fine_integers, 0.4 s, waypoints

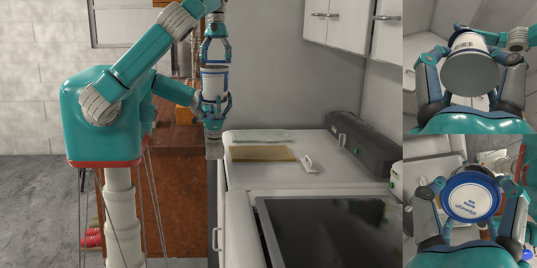R 384 13 1346, -1 -12 -99, -62 78 -9, 104, tips 0 -59 124, 60 0 123, 0 58 123, -57 0 123. L 377 -1 1219, 1 -1 100, -97 -23 1, 87, tips 0 50 123, 49 0 123, 0 -50 123, -51 0 123. Camera 339 -1368 1518, -1 95 -31, 100 0 -1
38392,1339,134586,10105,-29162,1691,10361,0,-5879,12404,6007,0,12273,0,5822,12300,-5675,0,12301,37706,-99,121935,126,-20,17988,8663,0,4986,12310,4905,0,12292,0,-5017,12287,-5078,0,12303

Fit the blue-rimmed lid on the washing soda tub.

37995,929,133986,10032,-29225,1687,8891,0,-2827,12228,907,-400,11373,0,1119,11500,-775,-400,11301,37699,-125,122085,121,-21,17987,7171,100,2779,12012,110,-800,10590,400,-233,10690,-978,-900,11101
